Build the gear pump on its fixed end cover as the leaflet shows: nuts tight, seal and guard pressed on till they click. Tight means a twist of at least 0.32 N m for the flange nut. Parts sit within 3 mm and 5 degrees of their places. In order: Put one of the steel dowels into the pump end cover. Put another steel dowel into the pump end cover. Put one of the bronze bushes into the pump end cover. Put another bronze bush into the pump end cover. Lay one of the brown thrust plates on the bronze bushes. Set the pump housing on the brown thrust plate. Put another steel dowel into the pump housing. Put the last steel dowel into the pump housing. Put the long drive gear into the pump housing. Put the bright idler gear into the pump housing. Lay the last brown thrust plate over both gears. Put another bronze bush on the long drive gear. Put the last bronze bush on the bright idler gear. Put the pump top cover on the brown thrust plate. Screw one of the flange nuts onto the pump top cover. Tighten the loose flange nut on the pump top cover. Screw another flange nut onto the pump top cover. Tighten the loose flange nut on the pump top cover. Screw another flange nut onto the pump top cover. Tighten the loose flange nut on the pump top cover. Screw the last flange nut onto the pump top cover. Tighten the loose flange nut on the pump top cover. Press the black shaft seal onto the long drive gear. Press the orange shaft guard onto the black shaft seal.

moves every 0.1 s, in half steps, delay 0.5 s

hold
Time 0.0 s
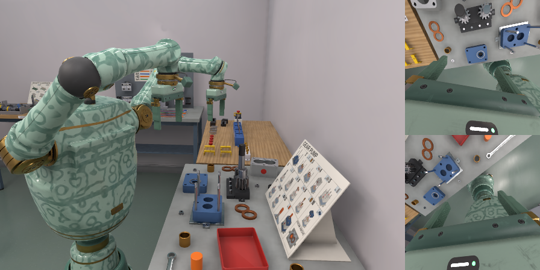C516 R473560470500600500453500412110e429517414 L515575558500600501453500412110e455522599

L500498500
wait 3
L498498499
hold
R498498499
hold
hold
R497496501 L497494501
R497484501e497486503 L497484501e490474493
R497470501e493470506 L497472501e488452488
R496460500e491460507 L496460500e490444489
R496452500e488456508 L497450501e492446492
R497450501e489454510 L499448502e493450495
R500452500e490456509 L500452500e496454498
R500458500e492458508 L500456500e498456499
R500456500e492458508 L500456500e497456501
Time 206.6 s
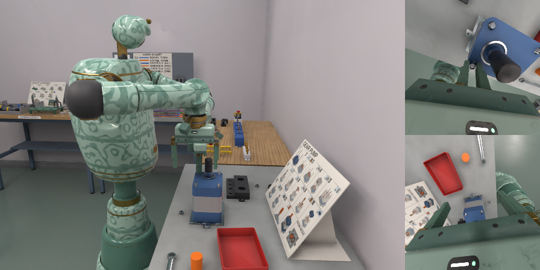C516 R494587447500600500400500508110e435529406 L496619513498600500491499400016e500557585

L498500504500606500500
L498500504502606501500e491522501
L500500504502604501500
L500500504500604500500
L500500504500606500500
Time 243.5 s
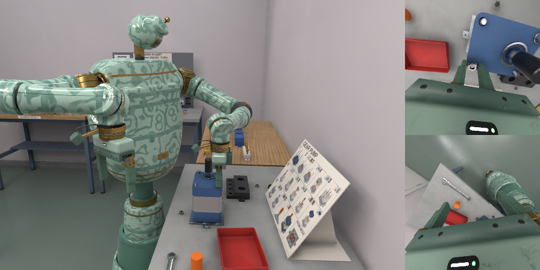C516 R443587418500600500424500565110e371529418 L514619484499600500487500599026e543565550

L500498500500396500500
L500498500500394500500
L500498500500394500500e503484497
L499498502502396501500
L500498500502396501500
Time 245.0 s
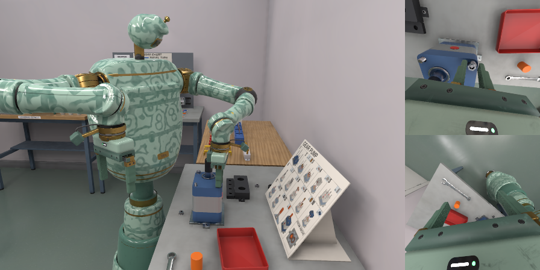C516 R443587418500600500424500565110e371528418 L514619484498600500500500400026e546549547

hold
hold
hold
hold
L498500499498544499500
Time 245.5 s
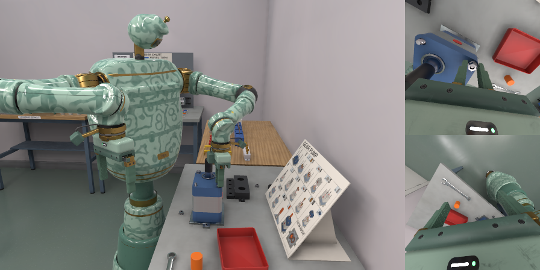C516 R443587418500600500424500565110e371528418 L514619484498600500518501402017e546548547

L498500499498590499500
L498500499500606500500
L497500501499606502500
L497500501499604502500e498526506
L497500501500604500500
L497500503500606500500
L498500504500606500500
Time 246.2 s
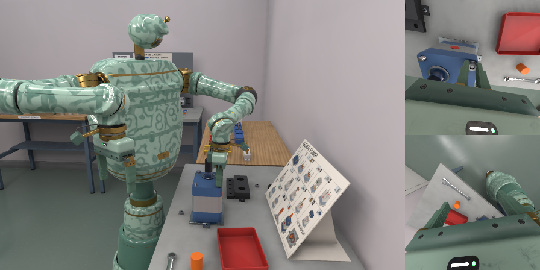C516 R443587418500600500424500565110e371528418 L514619483498600500465500406016e546551547

L498500504500604500500
L498500504500604500500e495524507
L498500504500606500500
L500500504500606500500
L500500504500604500500
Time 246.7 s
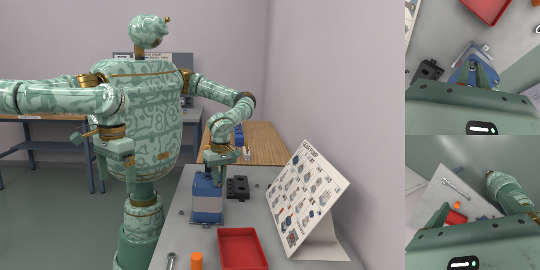C516 R443587418500600500424500565110e371529418 L514619483499600500402499480016e545556548

L500500504500604500500
L501500503500606500500e493524506
L501500503500606500500
L503500503500604500500
L501500503500604500500
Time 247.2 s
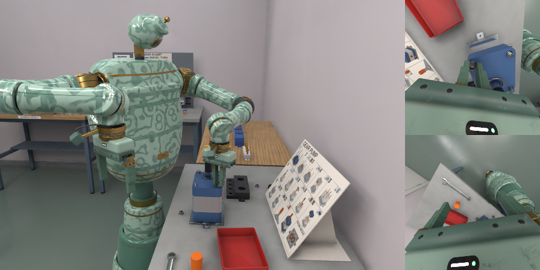C516 R443587418500600500424500565110e371529418 L514619483499600500430499572016e544562549

L502500501500606500500
L502500501499606502500e489524504
L502500501499604502500
L503500499498604499500
L501500498498606499500
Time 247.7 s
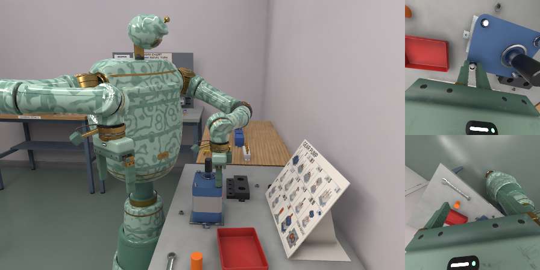C516 R443587418500600500424500565110e371529418 L514619484499600500523501597016e542567550

L501500498497606501500e488522502
L499500497497604501500
L499500497497598501510
L499500497499560502500
L498500499500520500500
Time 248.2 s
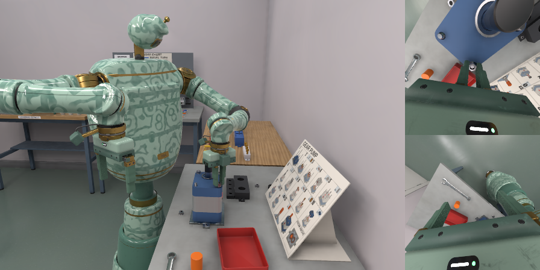C516 R443587418500600500424500565110e371529418 L514619484499600500595501532016e540572551

hold
hold
hold
hold
L500500500500456500500e501500503
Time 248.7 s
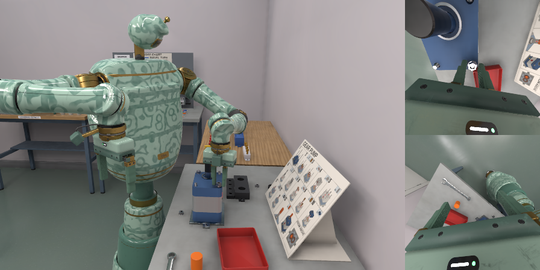C516 R443587418500600500424500565110e371529418 L515619483498600500594502466026e538575551

L500500500500410500500
L499500502500396500500
L499498502500396500500
L500498500500394500500
L500498500500394500500e507486499
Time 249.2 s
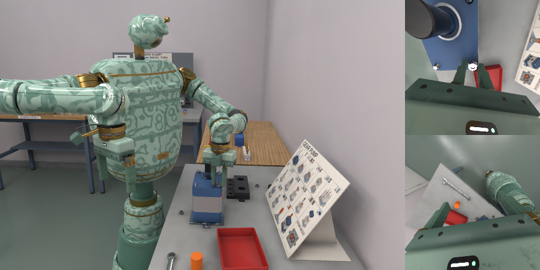C516 R443587418500600500424500565110e371529418 L514619484498600499598502479026e538575551

L499500502500396500500
L499498502502396501500
L499498502502394501500
L500500500501394498500
L500500500501396498500e504486495
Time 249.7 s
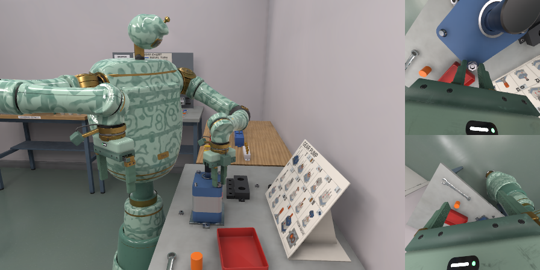C516 R443587418500600500424500565110e371529418 L514619484499600499570502571026e541570551

L500498500500396500500
L500498500500394500500
L500498500500394500500
L499500502500396500500
L499500502500396500500
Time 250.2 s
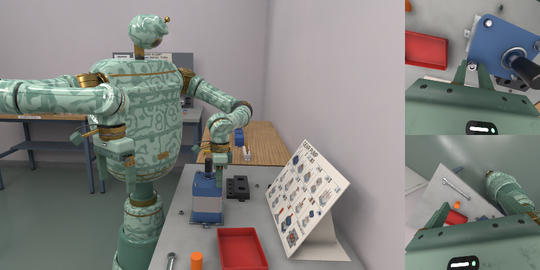C516 R443587418500600500424500565110e371529418 L514619484500600500477500597026e543565550

L500498500499394502500e503486497
L500498500501394503500
L500498500502396501500
L500500500500396500500
L500500500500396500500
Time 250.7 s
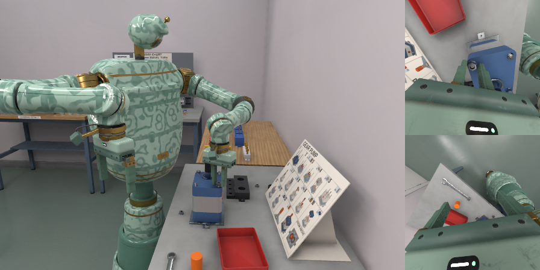C516 R443587418500600500424500565110e371529418 L514619484499600500406499533026e545559549

L500498500500396500500e503486499
L500498500500394500500
L501500503500394500500
L502500501500394500500
L500498500500402500500
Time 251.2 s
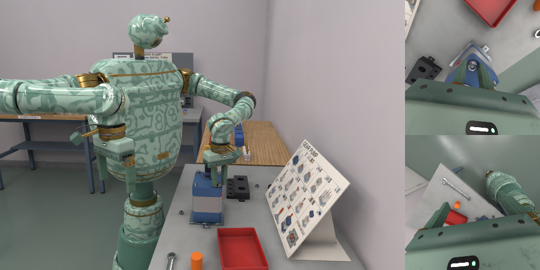C516 R443587418500600500424500565110e371529418 L514619483498600500421499438026e546554548

L500498500500440500500
hold
L499498502500498500500
L499498502500500500474
hold
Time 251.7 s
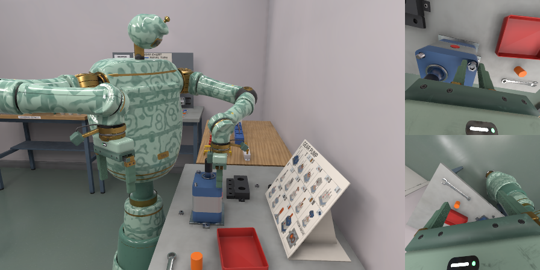C516 R443587418500600500424500565110e371528418 L514619483498600500509500400026e546549547

hold
hold
hold
hold
L498500499500546500500
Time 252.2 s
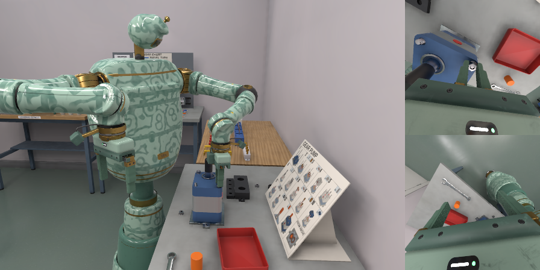C516 R443587418500600500424500565110e371528418 L514619484498600500518500402017e546548547

L498500499500590500500
L498500499499604502500e498526506
L497500501499604502500
L497500501500604500500
L497500501500606500500
L497500501500606500500
L498500504500604500500e496524505
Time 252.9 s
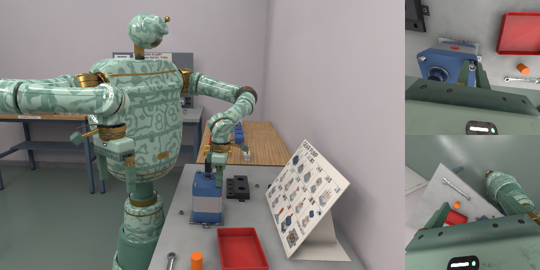C516 R443587418500600500424500565110e371529418 L514619483498600500465499406016e546552547

L498500504499604502500
L498500504499606502500
L498500504500606500500
L500500504500606500500
L500500504500606500500
